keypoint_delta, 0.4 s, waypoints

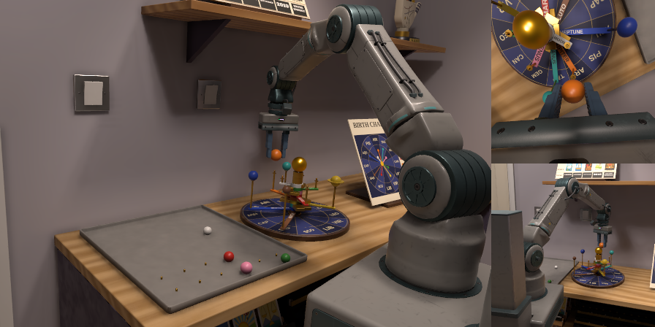R 107 242 1228, 0 100 0, -97 0 -24, 34. Base. Camera 423, 1 22 98, 100 -6 0

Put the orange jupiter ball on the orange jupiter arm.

R501515500468500492534500508 B500500500
